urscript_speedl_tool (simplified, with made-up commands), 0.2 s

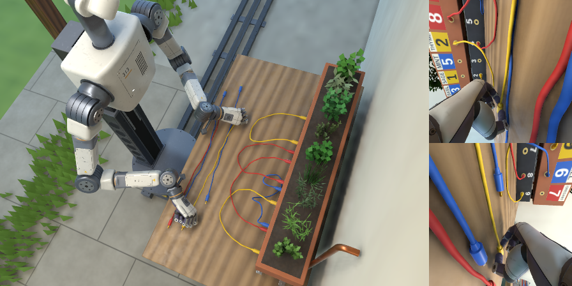R -277 1418 291, -30 67 -68, 92 0 -40, 6, tips 18 31 107, 18 60 108, 7 43 74, -10 40 66, -21 39 60. L -21 1419 812, 41 67 62, -84 0 55, 7, tips 17 -31 107, 18 -61 108, 6 -43 74, -10 -40 66, -21 -39 60. Base. Camera 1422, -9 90 42, 99 10 0

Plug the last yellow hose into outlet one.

right: speedl(in_tool([0.000, 0.000, 0.000, 0.00, 0.00, 0.00]), a=5)
right: rq_move(251)
right: set_thumb([-0.001, 0.017, 0.001])
right: set_index([0.005, -0.015, 0.001])
right: set_middle([0.000, 0.000, 0.000])
right: set_ring([0.000, 0.000, 0.000])
right: set_little([0.000, 0.000, 0.000])
left: speedl(in_tool([0.000, 0.000, 0.000, 0.00, 0.00, 0.00]), a=5)
left: rq_move(250)
left: set_thumb([0.005, -0.011, -0.001])
left: set_index([0.005, 0.014, 0.001])
left: set_middle([0.000, 0.000, 0.000])
left: set_ring([0.000, 0.000, 0.000])
left: set_little([0.000, 0.000, 0.000])
set_base([0.000, 0.000, 0.00])
